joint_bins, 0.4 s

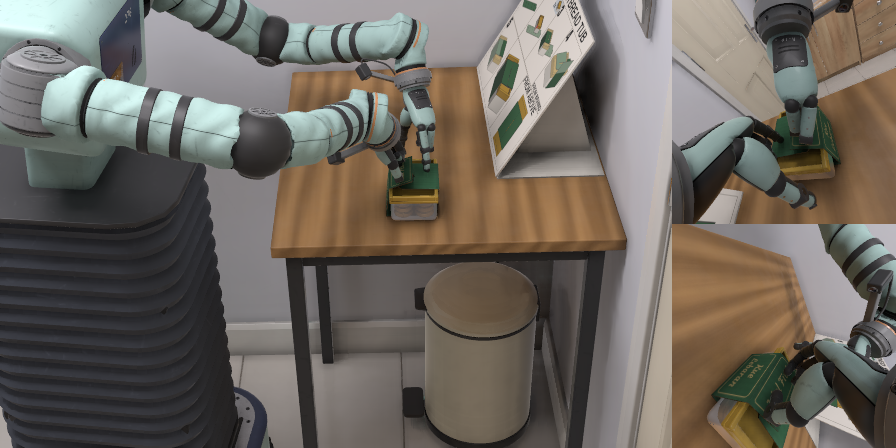R joints 84 22 -89 76 89 -34 -21, 517 109 863, 37 4 -93, -11 99 0, 15, tips 14 20 91, 14 58 91, 5 37 63. L joints 40 33 -18 85 93 -92 3, 534 163 867, -12 -9 -99, -59 81 0, 51, tips 13 4 105, 13 -83 105, 5 -37 63. Torso joints 259. Base. Camera 689 -1441 1868, -15 80 -58, 99 15 -5

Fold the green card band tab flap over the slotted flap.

128 128 127 130 125 129 131 46 128 128 128 128 128 128 128 128 128 127 128 128 130 128 128 129 161 128 128 128 128 128 128 128 128 128 128 128 128 128
